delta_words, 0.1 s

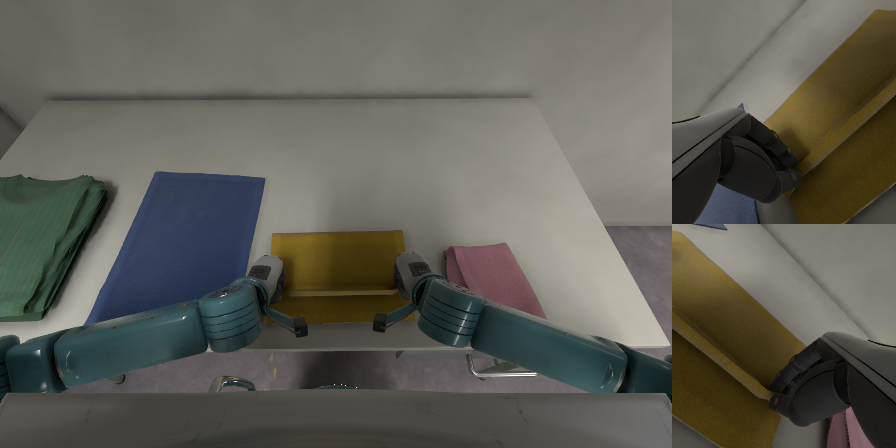R 131 594 231, 0 100 2, 0 -2 100, 0, tips 13 41 123, 21 56 125, 5 56 125. L -117 594 224, 0 100 1, -1 1 -100, 1, tips 17 -39 123, 22 -56 125, 4 -55 125. Base. Head 0 57. Camera 1425, 0 84 54, 100 0 0

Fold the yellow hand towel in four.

R down 1 near 2 tipnear 2 open 9t502493501i500504500m499504500 L left 1 near 1 tipnear 2 open 8t499504501i499496500m500496500 B500500500
